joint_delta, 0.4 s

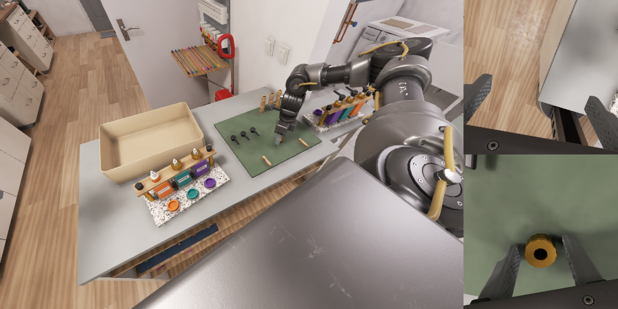R joints 99 69 -123 98 -64 0 -86, 428 -530 25, 0 0 -100, 41 -91 0, 51. L joints 131 39 -131 101 -72 28 145, 523 357 268, 0 0 -100, 0 -100 0, 110. Torso joints 799. Base. Head -34 53. Camera 112 -42 607, 50 -34 -80, -56 -83 0

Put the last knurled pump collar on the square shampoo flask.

R504500498501499501500477 L502499500499499501499500 T499 B500500500
